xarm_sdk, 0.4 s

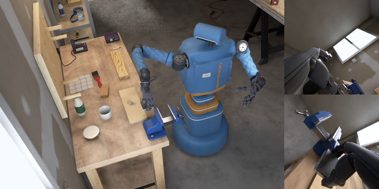R 322 -588 104, 0 -27 -96, 100 -1 0, 71, tips 17 3 124, 28 91 125, 6 91 124, -13 42 57. L 505 30 135, -12 -99 3, -99 12 -1, 96, tips 17 13 122, 29 -106 124, 6 -107 125, -18 -107 121. Camera 1669 -870 1501, -72 14 -69, 28 95 -10
right.set_servo_cartesian([321.9, -588.1, 104.3, -179.9, 15.5, 89.4])
right.set_gripper_position(631)
right.move_thumb(16.8, 3.3, 123.8)
right.move_index(27.6, 90.7, 124.8)
right.move_middle(5.6, 91.5, 124.3)
right.move_ring(-13.5, 41.9, 57.1)
left.set_servo_cartesian([505.0, 29.6, 135.1, -26.1, -88.1, 109.0])
left.set_gripper_position(850)
left.move_thumb(16.8, 12.6, 122.0)
left.move_index(29.1, -105.9, 123.5)
left.move_middle(5.6, -106.9, 124.6)
left.move_ring(-18.0, -107.0, 121.0)

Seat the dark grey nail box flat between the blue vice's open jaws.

right.set_servo_cartesian([328.8, -507.3, 92.9, -179.7, 15.2, 89.8])
right.set_gripper_position(503)
right.move_thumb(17.1, 17.0, 123.8)
right.move_index(26.6, 83.2, 125.2)
right.move_middle(5.6, 85.1, 123.7)
right.move_ring(-13.2, 41.1, 57.5)
left.set_servo_cartesian([505.2, 29.6, 134.9, -27.0, -88.0, 110.0])
